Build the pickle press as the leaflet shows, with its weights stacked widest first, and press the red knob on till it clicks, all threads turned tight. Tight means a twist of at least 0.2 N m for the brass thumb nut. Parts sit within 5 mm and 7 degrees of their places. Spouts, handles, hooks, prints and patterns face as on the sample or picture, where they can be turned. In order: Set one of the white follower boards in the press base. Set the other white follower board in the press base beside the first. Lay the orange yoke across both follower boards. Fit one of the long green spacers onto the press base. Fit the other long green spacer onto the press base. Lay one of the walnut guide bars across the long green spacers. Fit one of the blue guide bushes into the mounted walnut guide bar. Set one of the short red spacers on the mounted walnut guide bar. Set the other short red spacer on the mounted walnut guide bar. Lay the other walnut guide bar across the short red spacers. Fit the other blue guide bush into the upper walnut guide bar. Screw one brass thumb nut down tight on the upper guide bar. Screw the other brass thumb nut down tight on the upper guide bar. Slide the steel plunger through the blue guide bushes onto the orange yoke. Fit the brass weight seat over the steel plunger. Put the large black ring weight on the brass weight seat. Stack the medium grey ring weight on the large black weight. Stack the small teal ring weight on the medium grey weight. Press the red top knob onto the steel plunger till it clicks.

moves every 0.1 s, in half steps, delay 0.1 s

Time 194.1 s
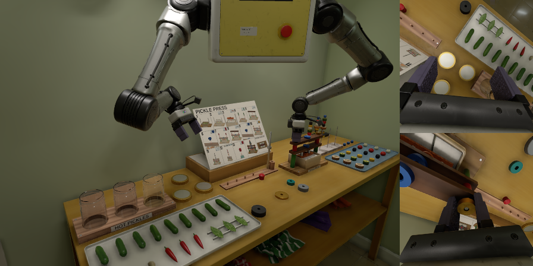C518 R620607550500600500455500411028e679514516 L491581491552579468450498414094e454540425

R499500502500606500500
R499500502500606500500
R499500502502606499500
R499500502500608500500
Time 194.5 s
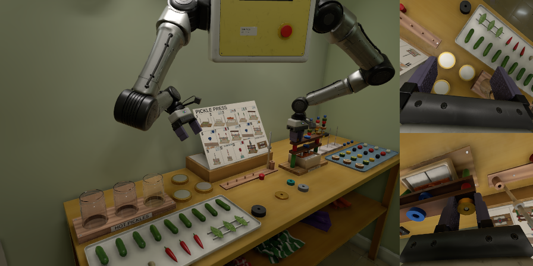C518 R620607550500600500404500472028e678517512 L491581491552579468450498414094e454539425

R499500502500608500500
R499500502500608500500e495514483
R499500502500606500500
R501500502500606500500
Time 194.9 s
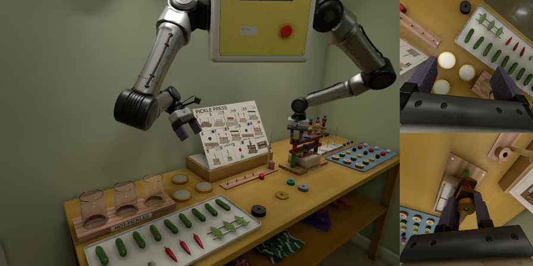C518 R620607550500600500414500551028e677521507 L491581491552579468450498414094e454539425

R501500502500608500500
R501500502500608500500
R501500502500608500500
R501500502500606500500e489520478
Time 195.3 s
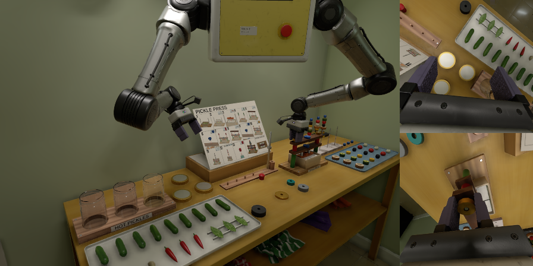C518 R620607550500600500478500598028e675526501 L491581491552579468450498414094e454539425

R501500502500598500500
R501500502500584500510
R501500502500550500509
hold
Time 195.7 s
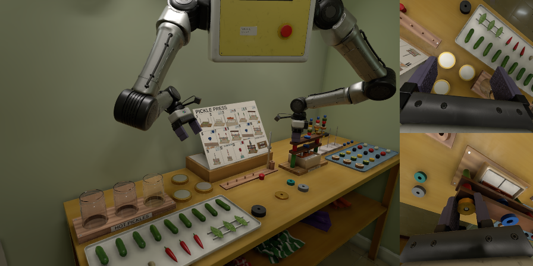C518 R620607550500600500535500594028e673529497 L491581491552579468450498414094e454539425

hold
hold
hold
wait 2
R500500500500464500500
